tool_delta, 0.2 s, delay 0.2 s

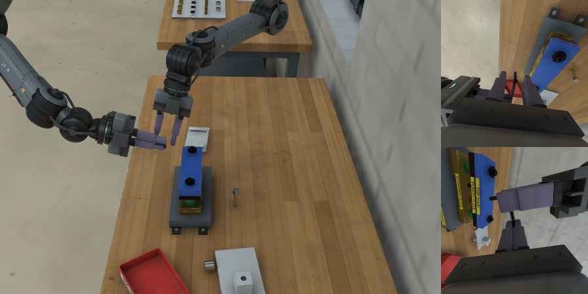R -133 741 958, 97 25 1, 23 -90 37, 6. L -129 764 1009, -23 90 -36, 97 25 1, 36. Base. Camera 963, 1 62 79, 100 -2 0

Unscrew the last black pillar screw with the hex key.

R500500500500500500495 L500500500501501500464 B500500500
